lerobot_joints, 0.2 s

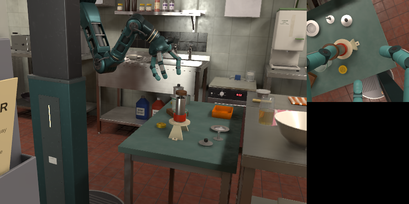R joints 106 21 120 36 -95 134, 22 -462 1085, -4 -35 -94, -68 69 -23, 84, tips 0 -51 153, 44 25 153, -44 25 153. Torso joints 777. Base. Camera -1042 -879 1278, 88 39 -26, 42 -91 3
{"j1.pos": 106.3, "j2.pos": 20.7, "j3.pos": 120.0, "j4.pos": 36.2, "j5.pos": -94.7, "j6.pos": 133.9, "grip.pos": 57, "thumb_x.pos": 0.0, "thumb_y.pos": -50.9, "thumb_z.pos": 152.9, "index_x.pos": 43.6, "index_y.pos": 25.2, "index_z.pos": 152.6, "middle_x.pos": -43.6, "middle_y.pos": 25.2, "middle_z.pos": 152.6, "t1.pos": 777.0, "forward.pos": 0.0, "left.pos": 0.0, "turn_left.pos": 0.0}

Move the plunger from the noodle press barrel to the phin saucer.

{"j1.pos": 106.5, "j2.pos": 20.9, "j3.pos": 120.0, "j4.pos": 36.5, "j5.pos": -94.8, "j6.pos": 133.9, "grip.pos": 57, "thumb_x.pos": 0.0, "thumb_y.pos": -51.1, "thumb_z.pos": 152.9, "index_x.pos": 43.4, "index_y.pos": 25.2, "index_z.pos": 152.8, "middle_x.pos": -43.5, "middle_y.pos": 25.2, "middle_z.pos": 152.8, "t1.pos": 777.0, "forward.pos": 3.9, "left.pos": 0.1, "turn_left.pos": 1.6}
